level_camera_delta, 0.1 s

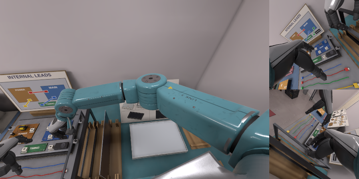R -296 500 214, 14 99 2, -98 14 -10, 24, tips 15 28 125, 24 67 126, 6 67 125. L -448 505 132, 0 100 0, 35 0 -94, 96, tips 15 12 123, 21 -106 124, 4 -106 125. Base. Head -20 45. Camera 751, 0 70 71, 100 0 0

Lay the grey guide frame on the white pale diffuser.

R501518494500500500499t500500500i500500500m500500501 L500500500 B500500500
